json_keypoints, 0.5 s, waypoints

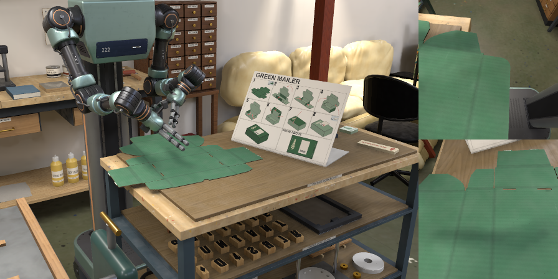R 545 -18 92, 1 71 -70, 100 -5 -4, 126, tips 0 -102 126, 12 101 129, -12 101 129. L 310 57 92, -7 -71 -70, -100 5 4, 126, tips 0 102 126, 12 -102 129, -12 -102 129. Base. Camera 1881 -805 636, -77 55 -33, 58 82 0
{"right": {"points": [544.2, -102.9, 176.9, 472.0, -13.9, 95.6, 617.8, -21.5, 89.1], "thumb": [0.0, -102.1, 125.7], "index": [11.5, 101.5, 129.1], "middle": [-11.5, 101.5, 129.1]}, "left": {"points": [318.3, 141.8, 176.8, 237.2, 60.9, 95.3, 383.0, 53.2, 89.1], "thumb": [0.0, 102.1, 125.7], "index": [11.5, -102.0, 128.8], "middle": [-11.5, -102.0, 128.8]}, "base": [0.0, 0.0, 0.000]}

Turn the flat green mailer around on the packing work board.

{"right": {"points": [543.9, -103.1, 170.7, 471.8, -14.0, 89.4, 617.5, -21.6, 83.1], "thumb": [0.0, -102.3, 125.5], "index": [11.5, 102.2, 128.3], "middle": [-11.5, 102.2, 128.3]}, "left": {"points": [317.9, 141.6, 171.0, 236.9, 60.8, 89.5, 382.7, 53.0, 83.3], "thumb": [0.0, 102.3, 125.6], "index": [11.5, -102.3, 128.5], "middle": [-11.5, -102.3, 128.5]}, "base": [0.0, 0.1, 0.000]}
